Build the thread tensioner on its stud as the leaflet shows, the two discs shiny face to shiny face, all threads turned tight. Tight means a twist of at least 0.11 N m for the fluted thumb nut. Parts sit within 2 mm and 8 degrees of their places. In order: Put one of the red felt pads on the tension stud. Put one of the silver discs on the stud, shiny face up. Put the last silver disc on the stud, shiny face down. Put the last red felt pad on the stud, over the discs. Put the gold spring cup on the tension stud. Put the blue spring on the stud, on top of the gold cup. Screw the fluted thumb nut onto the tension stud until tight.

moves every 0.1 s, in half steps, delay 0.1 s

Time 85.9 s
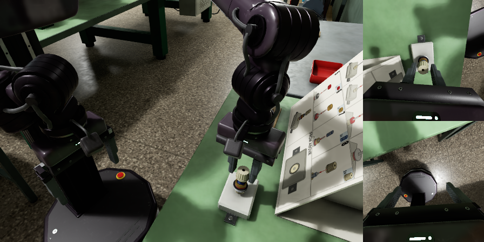C539 R450596323500600500439500421110e374567360 L528603329500600500414500551035e506515397

L497498500500394500500
L497500503500394500500e495508494
L497498503500394500500
L499496501500394500500
L496498501500394500500
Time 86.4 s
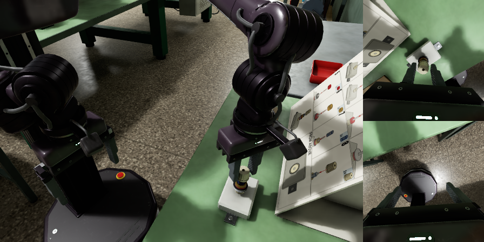C539 R450596323500600500439500421110e374568360 L528602329500600500412500453035e505518397

L496500501500394500500
L499498501499402499500
L497498503500440500500
L496498501500480500500
hold
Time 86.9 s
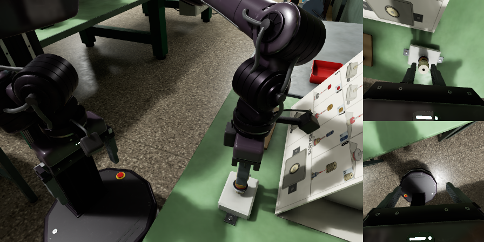C539 R450596323500600500439500421110e374568360 L528603329500600500471500404035e504521397

L499498501500500500487
hold
hold
hold
hold
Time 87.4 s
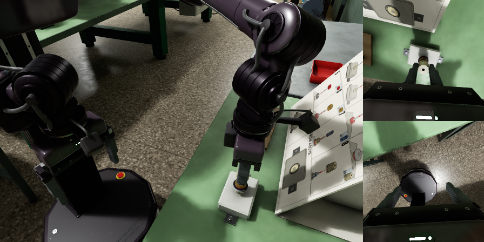C539 R450596323500600500439500421110e374568360 L528603329500600500471500404026e504521397

hold
hold
L496498501500500500494
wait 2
L496498501500546500500
L496498501500592500500
L496498501500606500500
L497498500500606500500e506468492
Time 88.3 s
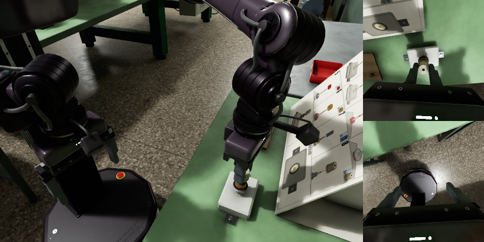C539 R450596323500600500439500421110e374568360 L528603329500600500432500426025e504520397

L497498500500606500500e509456489
L497498500500606500500
L496496501500606500500
L496496501500606500500
L496496501500606500500
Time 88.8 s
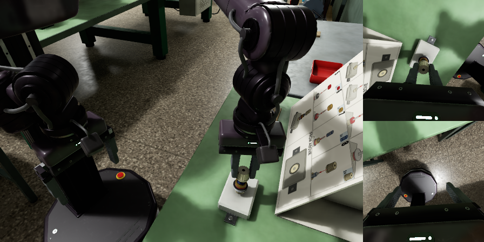C539 R450596323500600500439500421110e374568360 L528603329500600500402500520025e506512396

L496496501500606500500
L496496501500606500500
L496496501500606500500e499476484
L496496501500606500500
L496496501500606500500
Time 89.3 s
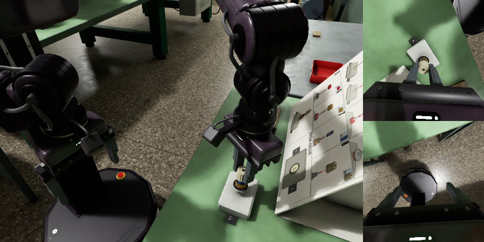C539 R450596323500600500439500421110e374568360 L528603329500600500466500594025e507507395

L496496501500606500500
L496496501500606500500
L496496501501606499500
L496496501501606499500
L496496501500606500500
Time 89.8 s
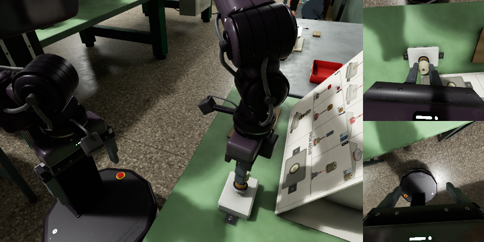C539 R450596323500600500439500421110e374568360 L528603329500600500563500578025e507501393

L496496501500606500500
L496496501500608500500
L496496501501606501500e489492488
L496496501501606501500e493504490
L496496501500606500500e497506497
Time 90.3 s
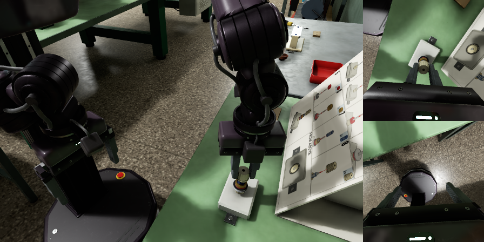C539 R450596323500600500439500421110e374567360 L528603329500600500599500487025e506496391

L497496503500606500500e497504497
L497496503500598500510e497504497
L497496503500560500500
L497496503500520500500
hold
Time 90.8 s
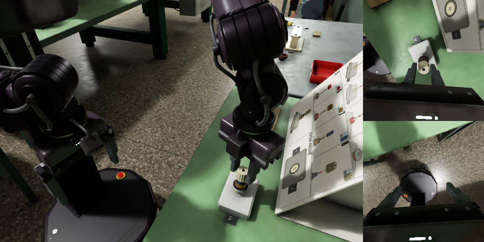C539 R450596323500600500439500421110e374567360 L528603329500600500561500421035e506496391

L499498501500492500500
L500498500500454500500
L499498501500414500500
L499500501500396500500
L499500501500394500500
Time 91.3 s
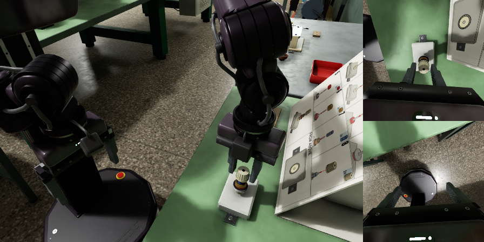C539 R450596323500600500439500421110e374567360 L528602329500600500589500454035e506498392

L497498503500394500500
L497498503500394500500
L499498501499394499500
L497498503499394499500
L497498503500394500500
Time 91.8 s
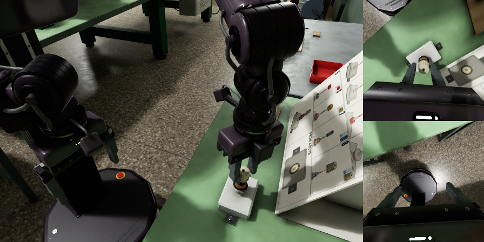C539 R450596323500600500439500421110e374567360 L528602329500600500585500553035e507505394

L499498501500394500500
L497500500500394500500
L496500501500394500500
L497498503500394500500
L497498503500394500500
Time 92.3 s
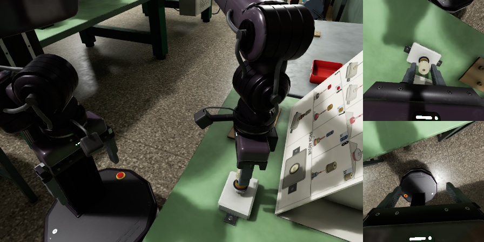C539 R450596323500600500439500421110e374567360 L528603329500600500499500600035e507511396

L499498501500394500500
L499498501500394500500
L497498503500394500500
L497498503500394500500e497500494
L497498503500394500500
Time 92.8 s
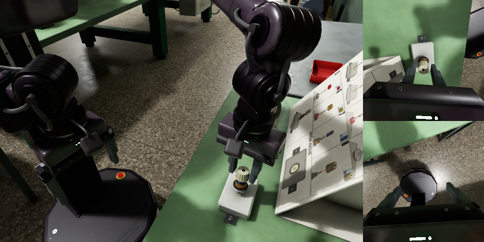C539 R450596323500600500439500421110e374567360 L528603329500600500414500551035e506516397

L497498500500394500500
L497500503500394500500
L499498501500394500500
L499498501500394500500
L496498501500394500500
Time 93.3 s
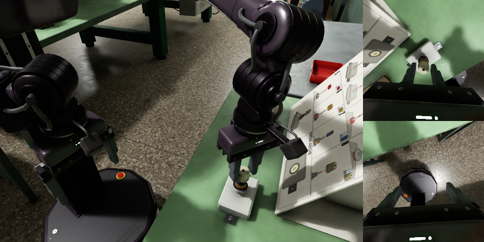C539 R450596323500600500439500421110e374567360 L528602329500600500412500453035e505518397

L496498501500394500500
L496498501500402500500
L497498500500440500500
L499498501500480500500
L497498503
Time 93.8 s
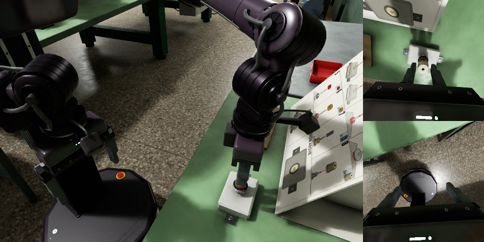C539 R450596323500600500439500421110e374567360 L528603329500600500471500404035e503522397

L497498503500500500486
hold
hold
hold
hold
hold
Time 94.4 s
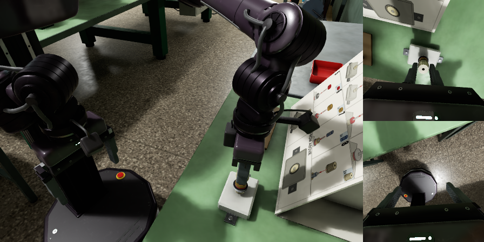C539 R450596323500600500439500421110e374567360 L528603329500600500471500404024e503522397

hold
L497498500499500499496
hold
hold
L497498500500546500500
L497498500500592500500
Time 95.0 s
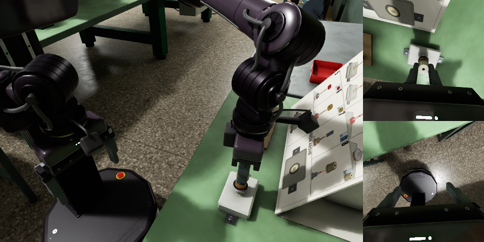C539 R450596323500600500439500421110e374567360 L528603329500600500471500404024e503522397

L497498500500606500500e505480493
L497498500500606500500
L497498500500606500500e508466490
L497498500500606500500
L497498500500606500500e503470489
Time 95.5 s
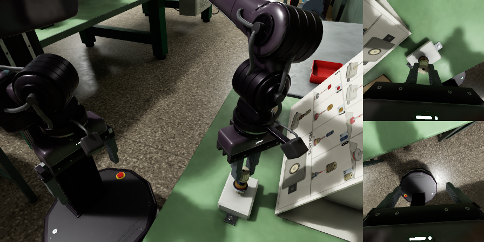C539 R450596323500600500439500421110e374567360 L528603329500600500405500469024e505516396

L497498500500606500500
L496498498500606500500
L496498498500606500500
L494498500500606500500
L494496500500606500500
